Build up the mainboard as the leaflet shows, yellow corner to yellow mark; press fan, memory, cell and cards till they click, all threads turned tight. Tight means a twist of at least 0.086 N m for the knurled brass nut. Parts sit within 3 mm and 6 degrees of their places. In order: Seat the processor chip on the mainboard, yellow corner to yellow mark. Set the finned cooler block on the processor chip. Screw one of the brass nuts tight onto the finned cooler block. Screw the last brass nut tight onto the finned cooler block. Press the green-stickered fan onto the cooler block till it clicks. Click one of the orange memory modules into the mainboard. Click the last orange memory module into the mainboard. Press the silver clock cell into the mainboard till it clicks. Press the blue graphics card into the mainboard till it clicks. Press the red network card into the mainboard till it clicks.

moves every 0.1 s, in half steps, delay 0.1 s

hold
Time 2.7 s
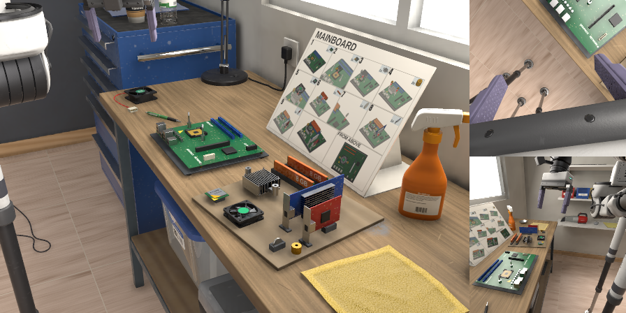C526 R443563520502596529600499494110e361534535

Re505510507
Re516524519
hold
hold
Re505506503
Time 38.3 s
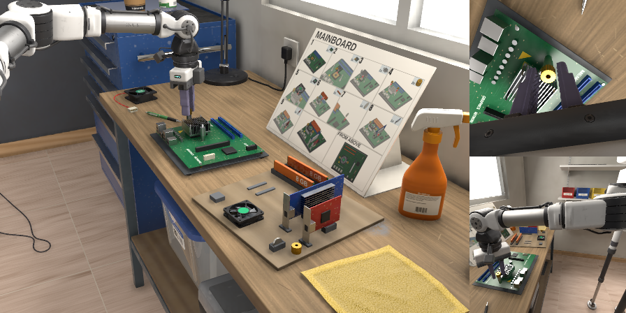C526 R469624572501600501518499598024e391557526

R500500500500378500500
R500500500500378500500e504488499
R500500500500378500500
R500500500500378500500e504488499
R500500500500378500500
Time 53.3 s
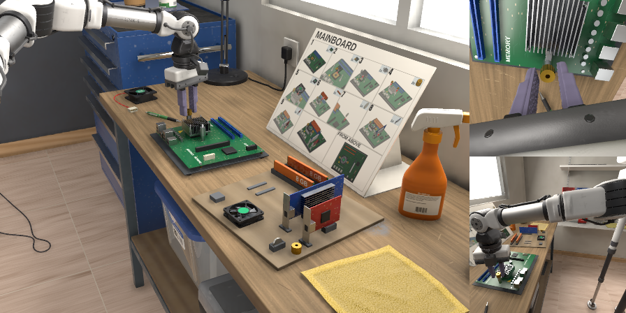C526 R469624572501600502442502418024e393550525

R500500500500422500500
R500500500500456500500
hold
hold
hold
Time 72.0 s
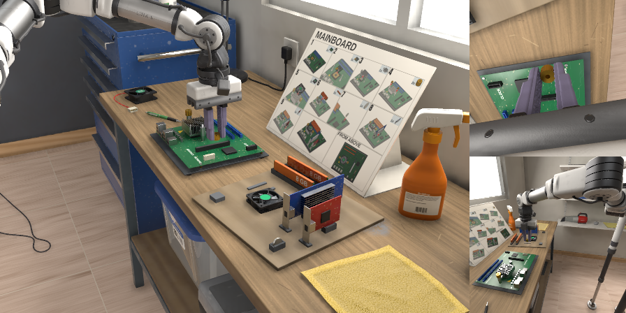C526 R490616515502600500417502445017e400538522

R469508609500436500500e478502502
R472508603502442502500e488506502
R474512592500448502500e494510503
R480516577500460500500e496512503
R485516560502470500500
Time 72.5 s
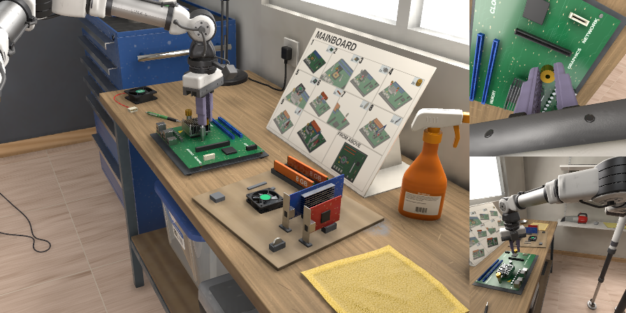C526 R483618540501600501454501411017e395540523

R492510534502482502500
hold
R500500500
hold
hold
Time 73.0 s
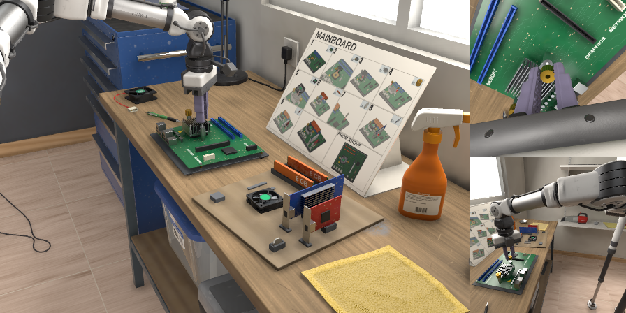C526 R480621551501600501472501404017e396542523

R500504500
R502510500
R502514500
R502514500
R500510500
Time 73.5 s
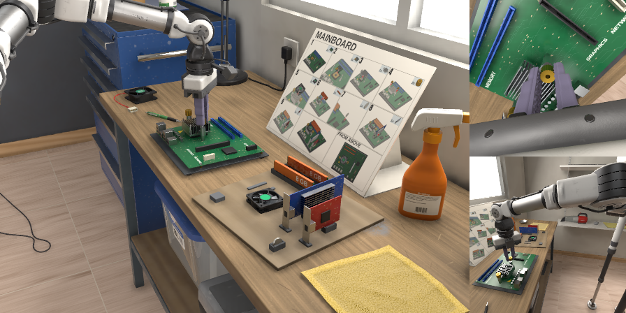C526 R480623551501600501472501404017e396543523

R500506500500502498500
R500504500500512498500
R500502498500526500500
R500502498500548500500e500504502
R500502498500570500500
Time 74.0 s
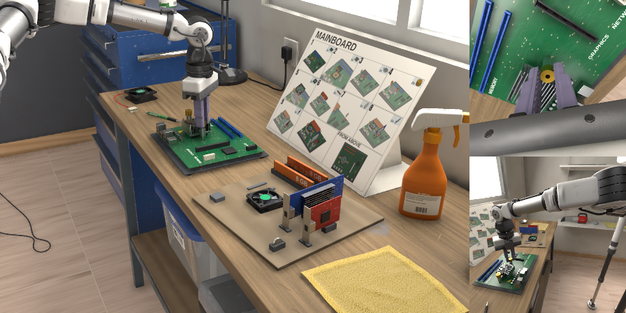C526 R480624551501600501460502408017e395544524

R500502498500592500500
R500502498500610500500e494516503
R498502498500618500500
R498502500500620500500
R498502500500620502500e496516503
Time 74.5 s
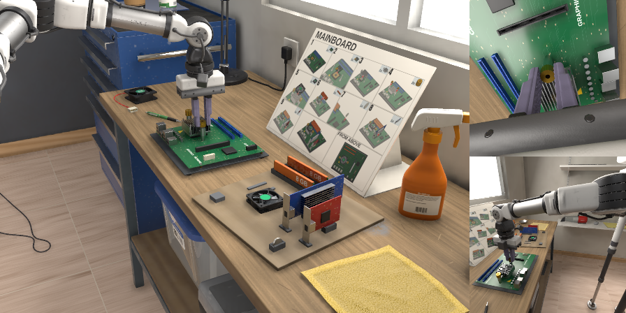C526 R480624551502600501404502473017e394547524

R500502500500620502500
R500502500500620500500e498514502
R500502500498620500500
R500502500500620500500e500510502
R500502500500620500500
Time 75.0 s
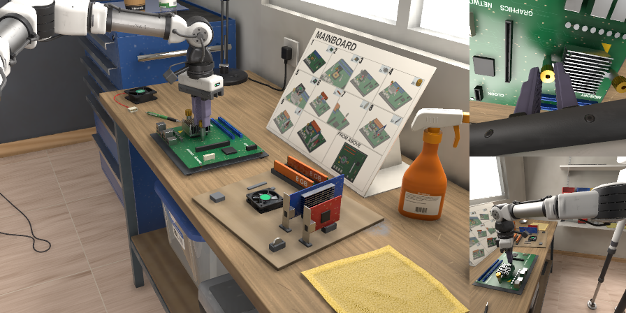C526 R480624551501600501430500571017e393552525

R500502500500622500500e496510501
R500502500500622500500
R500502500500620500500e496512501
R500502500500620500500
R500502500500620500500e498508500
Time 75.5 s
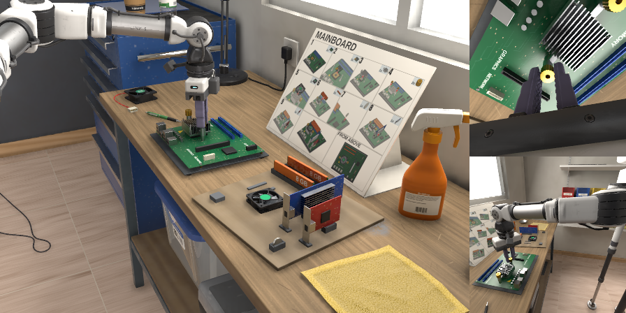C526 R480624551501600501529499596017e393555525

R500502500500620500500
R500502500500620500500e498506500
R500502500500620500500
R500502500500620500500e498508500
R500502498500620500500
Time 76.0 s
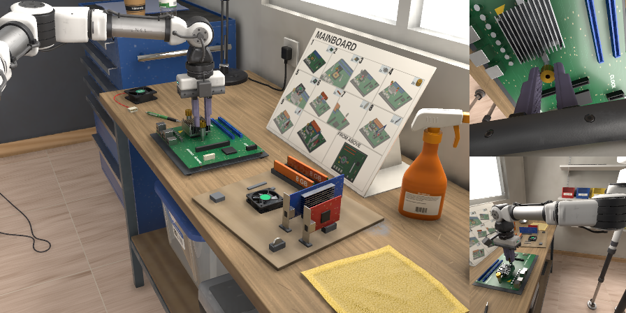C526 R480624551501600501598499521017e393557526

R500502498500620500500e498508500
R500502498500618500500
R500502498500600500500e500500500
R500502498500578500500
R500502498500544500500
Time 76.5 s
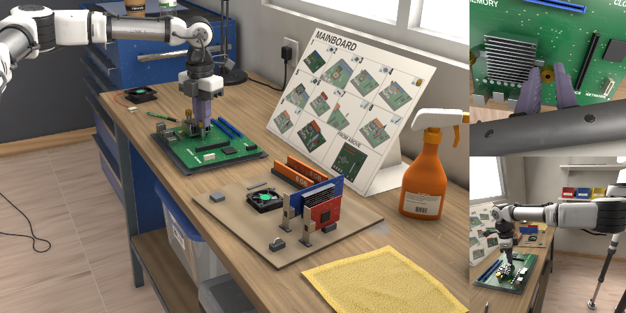C526 R480624551501600502572500431017e392559526

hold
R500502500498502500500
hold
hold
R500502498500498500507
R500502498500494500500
